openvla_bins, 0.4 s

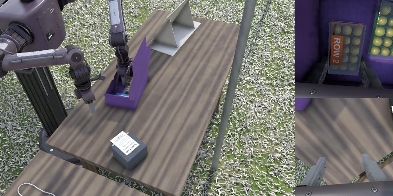R -265 35 1323, 6 68 73, 48 62 -62, 67. L -121 -106 1668, 6 68 73, -28 71 -65, 56. Base. Camera 1156, -6 -68 -73

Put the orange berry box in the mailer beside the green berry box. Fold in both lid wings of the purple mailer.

128 128 128 128 128 128 154 127 129 127 128 128 128 163 128 128 128
